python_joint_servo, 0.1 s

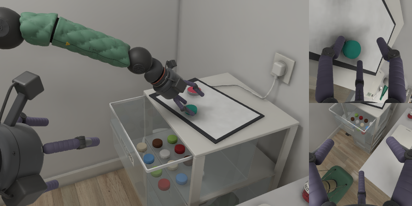R joints 32 -12 24 121 66 41 22, 457 -259 1125, 63 54 -56, 77 -50 39, 102. L joints -6 67 29 22 144 -21 108, 880 46 924, 71 -11 -70, 69 -11 72, 69. Torso joints 267. Camera 448 -626 1431, 34 77 -54, 92 -40 0
right.servo_j([0.554, -0.210, 0.421, 2.106, 1.152, 0.720, 0.377])
right.gripper.move(0.102)
left.servo_j([-0.107, 1.171, 0.502, 0.387, 2.512, -0.359, 1.887])
left.gripper.move(0.069)
torso.move(0.267)

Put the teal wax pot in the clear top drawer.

right.servo_j([0.555, -0.211, 0.421, 2.106, 1.151, 0.721, 0.376])
left.servo_j([-0.104, 1.222, 0.456, 0.375, 2.530, -0.365, 1.866])
left.gripper.move(0.041)
